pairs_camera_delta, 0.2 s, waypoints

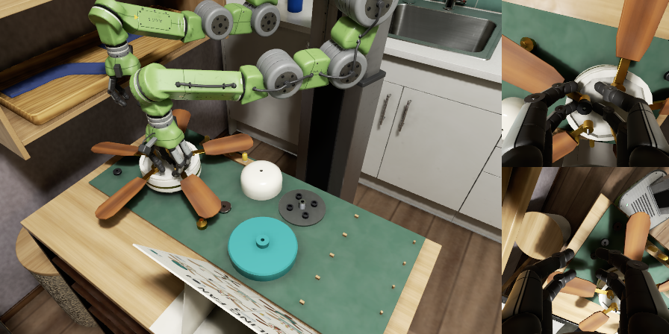R -359 -206 1117, 3 73 69, 100 -2 -2, 31, tips 19 -24 146, 18 23 147, -18 24 146, -18 -23 147. L -211 -2 990, 3 72 69, -90 -28 34, 23, tips 19 20 146, 18 -19 145, -18 -20 146, -18 18 146. Base. Camera 786, -3 -72 -69

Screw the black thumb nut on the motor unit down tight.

R: position x=+0 y=+0 z=+0 rotation rx=+0.8 ry=+0.1 rz=-0.2 grip=+1 thumb thumb_x=+0 thumb_y=+0 thumb_z=+0 index index_x=+0 index_y=+0 index_z=+0 middle middle_x=+0 middle_y=+0 middle_z=+0 ring ring_x=+0 ring_y=+0 ring_z=+0 | L: position x=+16 y=+0 z=+0 rotation rx=-1.6 ry=-34.5 rz=-32.7 grip=+11 thumb thumb_x=+0 thumb_y=+4 thumb_z=+0 index index_x=+0 index_y=-6 index_z=+1 middle middle_x=+0 middle_y=-3 middle_z=+0 ring ring_x=+0 ring_y=+5 ring_z=+0 | base forward=+0 left=+0 turn_left=+0.0
